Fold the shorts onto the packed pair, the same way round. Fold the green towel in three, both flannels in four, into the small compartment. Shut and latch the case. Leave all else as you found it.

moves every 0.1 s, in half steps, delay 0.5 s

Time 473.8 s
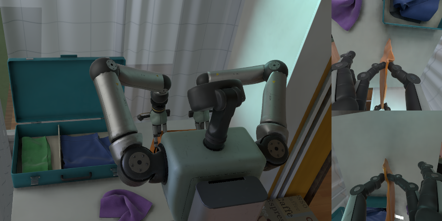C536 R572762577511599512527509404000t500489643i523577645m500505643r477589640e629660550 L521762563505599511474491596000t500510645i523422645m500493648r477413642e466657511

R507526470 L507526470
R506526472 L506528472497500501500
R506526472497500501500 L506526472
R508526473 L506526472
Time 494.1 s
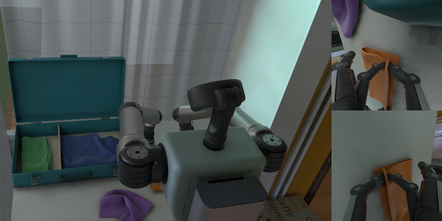C536 R573820573523585453520449416000t500490642i523577645m500506643r477589640e591712556 L522821555520586452479551583000t500509645i523422645m500492648r477413642e491712528

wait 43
R501498498 L499498497t500472483r500497498
R500496500502500501500t500520490m500471482 L500498500t500477487i500494498m500536476r500496497
R500496500t500515493i500507497m500479488r500503498 L499498502t500491495i500484491m500516491r500490492
R500496500502500501500t500503499i500514493m500495498r500506496 L497498501502500501500t500498499m500503498r500484488
R500498500502500501500t500493502i500519489m500509503r500512491 L498496499t500504500i500487491m500497499
R499496502504500502500t500494502i500513491 L498496499t500501500i500488491m500500498r500488490
Rt500490502i500513490m500513503 L499496502t500505500m500497498
R500496500t500491501i500509493r500506495 L499498502502500501500t500508500i500494495m500493499
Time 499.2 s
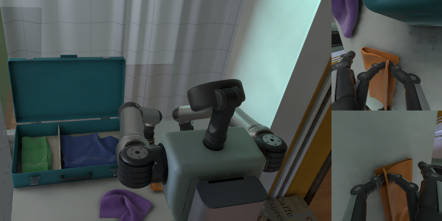C536 R573820573523586454520449416000t500490642i523577645m500506643r477589640e591712556 L522821556520586452479551583000t500509645i523421645m500492648r477413641e491712528

R501498498503500499500t500494500i500506496m500506500 Lt500511500i500496497m500489500
R500498500t500499500i500502498m500501500 L498496499t500502500m500498501
R498494508505500503500t500497500m500502499 L496492509506500501500t500502500m500498501
R495488520510500502500t500496501m500502500 L494488522512500503500t500502500m500499500
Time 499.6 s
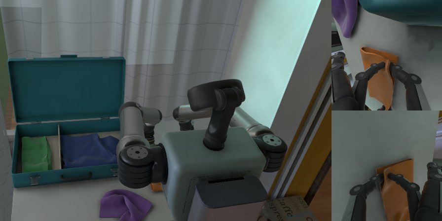C536 R573820574522586455520451415008t500486644i523594636m500511645r477597634e592712556 L522821557519586453479551584004t500511645i523405635m500490647r477401632e492712529

R494480532518498504500t500493500m500505500 L491482529516500508500t500506500m500494500
R491472538523498507500t500491500m500508500 L489474532520502509500t500510500m500491500
R501464536526498506500t500492500m500508500 L492464527523508508500t500512500m500489500
R510460531526498506500m500506500 L499456515523514507500t500512500m500488500
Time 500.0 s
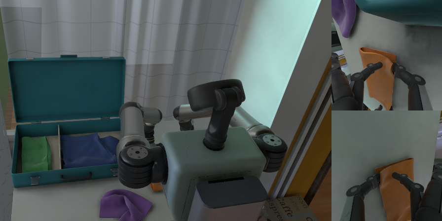C536 R573820575522587456520452415023t500479645i523602629m500520647r477602630e592711556 L522821557519586453479550584018t500518645i523398629m500483646r477399631e492712529

R519454529526498506500 L503452508522516506500
R527450528527498504500 L506448507522516506500
R530454521525498503500 L510452502520518505500
R531458514521498503500e558470499 L511454501518522504500
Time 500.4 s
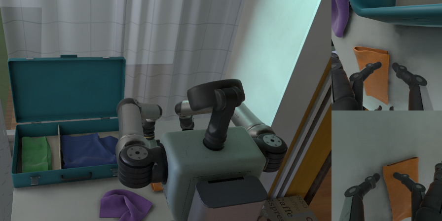C536 R571817582520592467523463410032t500474645i523602629m500524647r477603629e597706558 L520817564515592463478539589026t500522645i523397629m500479647r477399631e489707529

R529460509519498502500e559482497 L513460495516526503500
R527462508515500501500e551484495 L516464490513526501500
R526464506513500501500 L520464485513526501500
R526466506513498501500 L523466484513528501500
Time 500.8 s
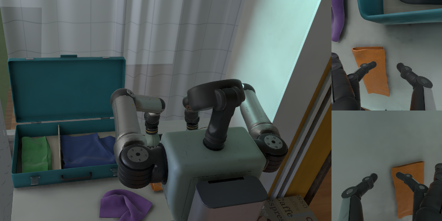C536 R575808589517598486525482405043t500469645i523602629m500529647r477603629e611695560 L520808568507597478487523596048t500533645i523397629m500468647r477399631e482696528

R524470505513498500500 L525470481511526501500
R521474503513500500500 L523474480511522501500
R517480501511500501500 L519480483509518500500
R511486501506500501500 L514488484504512500500
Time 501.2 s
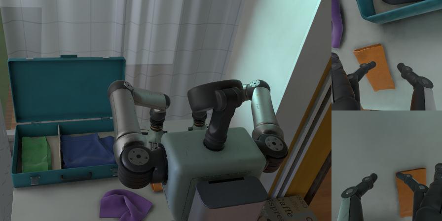C536 R581799592515599500526496404043t500469645i523602629m500530647r477603629e624689559 L523799568502599489504511599050t500534645i523397629m500467647r477399631e480687527

R504492500 L507492490503508499500
hold
R499498497 L499500497500500500500
L499500497
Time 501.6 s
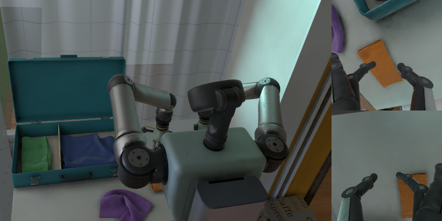C536 R587793594515598510527506404043t500469645i523602629m500530647r477603629e632684557 L528793565500600498523502597050t500534645i523397629m500467647r477399631e480679525

hold
hold
hold
R498498499
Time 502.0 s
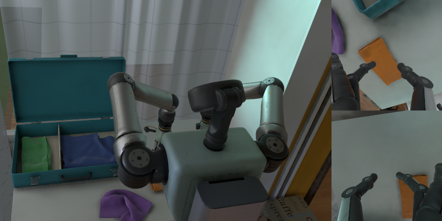C536 R588791594514598513527509404043t500469645i523602629m500530647r477603629e635683557 L530791563500600500530500595050t500534645i523397629m500467647r477399631e479678525

hold
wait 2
Lt500503501i500502502m500498501r500499499
Lt500512503i500508506m500488502r500506504
Lt500523503i500518512m500474502r500514510
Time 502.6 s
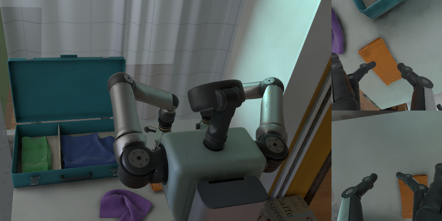C536 R588791594514598513527509404043t500469645i523602629m500530647r477603629e635683557 L530791563500600500529500596050t500534645i523397629m500467647r477399631e480678525

Lt500534501i500520513m500469501r500521513
Lt500531498i500521512m500470498r500516509
Lt500521497i500514507m500481497r500508503
Lt500513496r500500499
hold
Lt500504499
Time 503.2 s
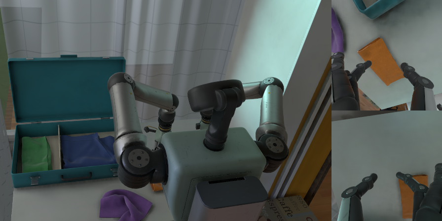C536 R588791595514598513527508404043t500469645i523602629m500530647r477603629e634683557 L530791563500600500529500596079t500547648i523409637m500451650r477410640e480678525

Lt500498499i500504500m500503500r500503498
Lt500493500i500507500m500507500r500506498
L502500496500502500500t500490500i500510500m500510500r500510498
L504500495500504500500t500490500i500511500m500510500r500507498
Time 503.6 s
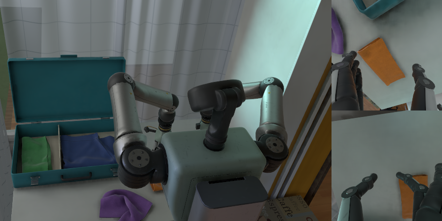C536 R588791595514598513527508404043t500469645i523602629m500530647r477603629e634683557 L530792563500600500529500596126t500573646i523425646m500427647r477427649e480678525

L504502495500506500500t500491500i500511500m500510500r500507499
L505502494500508500500t500492499i500511500m500510499r500508499
L508504493500510500500t500494499i500511500m500510499r500510499
L512506493503514499500t500494499i500511500m500510499r500511499
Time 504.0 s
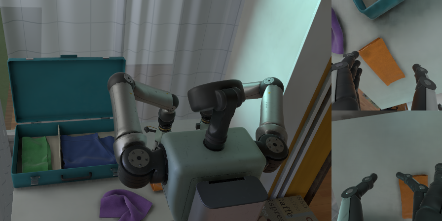C536 R588791595514598513527508404043t500469645i523602629m500530647r477603629e634683557 L530792563500600500529500596121t500570645i523431647m500432647r477433648e480678525

L516508490503518499500t500493500i500512500m500510500r500511500
L519510489500522500500t500492500i500512500m500511500r500511500
L520514490500524500500t500491500i500512500m500512500r500511500
L521516488500526500500t500491500i500505500m500512500r500512500
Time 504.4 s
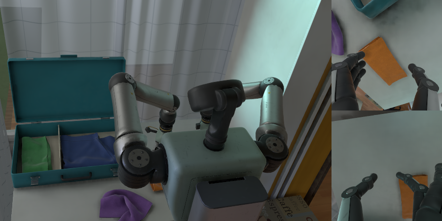C536 R588791595514598513527508404043t500469645i523602629m500530647r477603629e634683557 L531792562500600500534501594098t500560645i523444647m500444647r477443647e481678525

L522516486500526500500t500491500i500505500m500505500r500505500
L522516486500528500500t500490500i500504500m500504500r500505500
L519518487500528500500t500490500m500502500r500503500
L519518487503528499500t500495500i500501500m500500501r500500501
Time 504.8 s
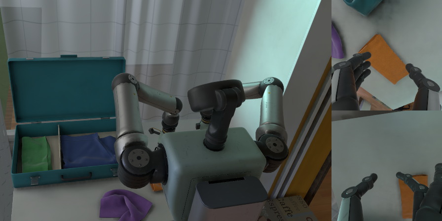C536 R588791595514598513527508404043t500469645i523602629m500530647r477603629e634683557 L535794561500600500546500589082t500554645i523456647m500454646r477454646e483679526

L519520487503526499500t500494500i500505500m500505500r500505500
L519520487500526500500t500499500i500501500m500501500r500501500
L519520489499528502500t500496500e517520506
L519518489499528502500t500491498i500503499m500503499r500504499e517526506
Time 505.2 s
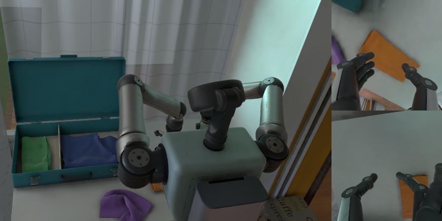C536 R588791595514598513527508404043t500469645i523602629m500530647r477603629e634683557 L540799558500600500565501576062t500544645i523464647m500464646r477464646e488680527

L519520487499526502500t500497500i500499500m500499500r500499500
L517522488499526502500m500499500r500499500
L514524489500526500500e514530504
L509526491500522500500r500499500e505542504
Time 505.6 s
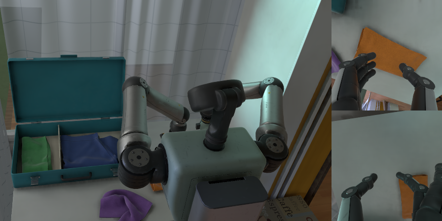C536 R588791595514598513527508404043t500469645i523602629m500530647r477603629e634683557 L545803556500600500579500561054t500538645i523467647m500467647r477466647e493682528

L505526494499518502500e505542504
L504522497502512501500e504536502
L503522495502506501500e504528502
L500516496
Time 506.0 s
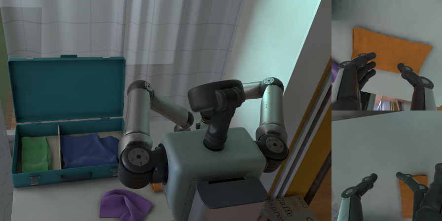C536 R588791595514598513527508404043t500469645i523602629m500530647r477603629e634683557 L549808554498600499590502544051t500535645i523467647m500467646r477466646e498686529

L499510497500502500500
L497510496e499516502
L498506499e495522502
L498504499e495522502
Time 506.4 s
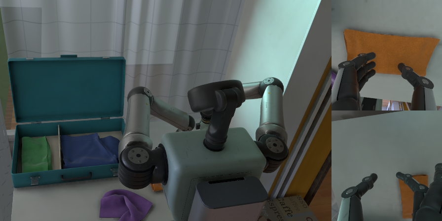C536 R588792595514598513527508404043t500469645i523602629m500530647r477603629e634683557 L550814553497600499594503533052t500535645i523466647m500466646r477466646e499694530

L499502497500500500500e497516501
hold
hold
hold
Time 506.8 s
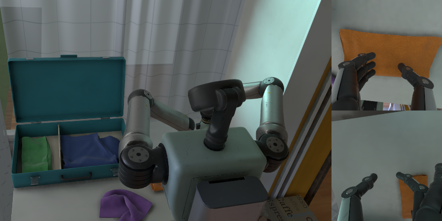C536 R588791595514598513527509404043t500469645i523602629m500530647r477603629e634683557 L550817553497600499595503532052t500535645i523466647m500466646r477466646e499697530

hold
hold
hold
L496498498
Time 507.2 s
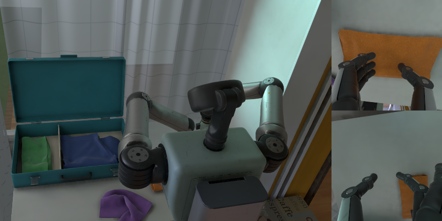C536 R588791595514598513527508404043t500469645i523602629m500530647r477603629e634683557 L550817553497600499595503532052t500535645i523466647m500466646r477466646e498700530

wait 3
L500506500
L499514502
L501518503
L501518503
L500518500
